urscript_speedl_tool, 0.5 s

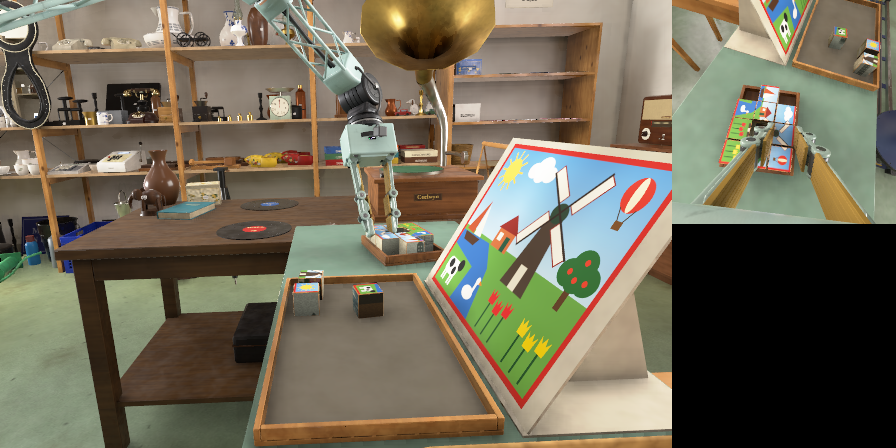R 96 244 984, 10 88 -46, -98 0 -22, 39. Camera 307, -1 24 97, 100 3 0

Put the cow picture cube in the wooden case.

speedl(in_tool([0.004, 0.001, -0.004, -0.01, 0.00, 0.00]), a=5)
rq_move(177)
